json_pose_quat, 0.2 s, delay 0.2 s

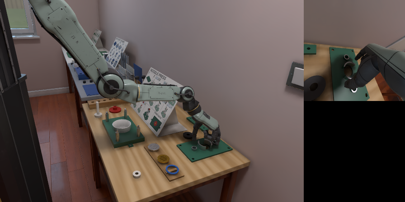R 712 134 810, 0 0 -100, 95 -32 0, 60, tips 20 2 149, 20 111 150, 8 53 89, -13 49 80. Base. Camera 391 -726 1397, 6 91 -40, 100 -5 3
{"arm": {"position": [0.712, 0.134, 0.810], "rotation": [0.001, -0.813, -0.583, 0.002], "gripper": 0.060, "thumb": [0.020, 0.002, 0.149], "index": [0.020, 0.111, 0.150], "middle": [0.008, 0.053, 0.089], "ring": [-0.013, 0.049, 0.080]}, "base": [0.000, 0.000, 0.000]}

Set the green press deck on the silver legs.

{"arm": {"position": [0.712, 0.134, 0.797], "rotation": [-0.002, -0.813, -0.583, -0.001], "gripper": 0.049, "thumb": [0.020, 0.012, 0.149], "index": [0.020, 0.102, 0.150], "middle": [0.008, 0.053, 0.087], "ring": [-0.013, 0.049, 0.077]}}
